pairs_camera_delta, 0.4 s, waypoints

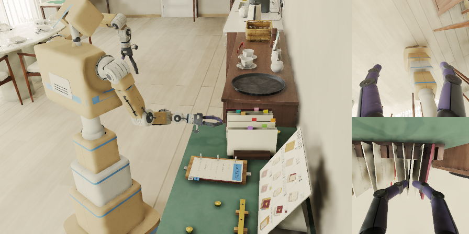R 244 27 1798, 99 10 -5, 9 -50 86, 8, tips 0 -13 146, 0 12 147. L -292 -295 2025, 6 87 48, 73 29 -61, 126, tips 0 75 146, 0 -74 147. Base. Camera 1007, -6 -87 -48

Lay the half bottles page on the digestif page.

R: position x=+30 y=+14 z=+9 rotation rx=+3.8 ry=-3.9 rz=+3.2 grip=-1 index index_x=+0 index_y=+0 index_z=+0 | L: position x=+1 y=+0 z=+0 | base forward=+0 left=+0 turn_left=+0.0
